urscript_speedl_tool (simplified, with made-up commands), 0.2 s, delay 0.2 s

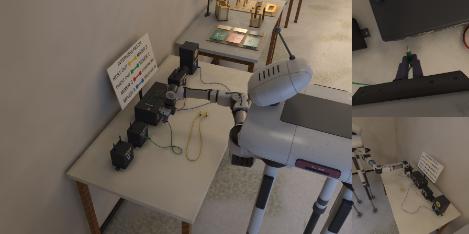R -62 1310 1494, -19 98 9, 39 0 92, 11. Base. Camera 1361, 0 65 76, 100 0 0

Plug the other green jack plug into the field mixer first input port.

speedl(in_tool([0.017, 0.011, 0.005, 0.00, 0.00, 0.00]), a=5)
rq_move(255)
set_base([0.000, 0.000, 0.00])
